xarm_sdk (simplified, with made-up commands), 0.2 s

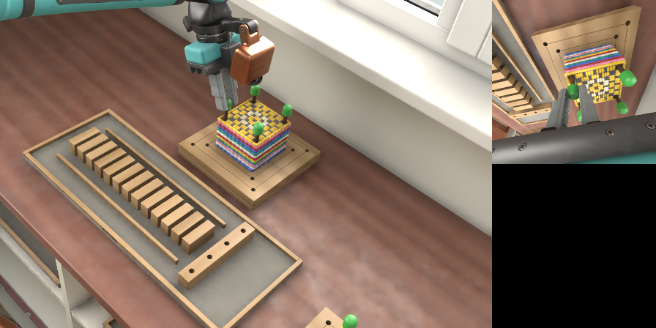R 675 -240 940, -5 -34 -94, 99 -16 0, 17. Camera -34 -667 1593, 64 33 -70, 55 -83 11
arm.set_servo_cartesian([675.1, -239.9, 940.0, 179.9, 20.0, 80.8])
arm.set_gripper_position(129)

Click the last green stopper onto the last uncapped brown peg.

arm.set_servo_cartesian([673.6, -241.0, 926.0, 179.8, 20.0, 80.8])
arm.set_gripper_position(0)
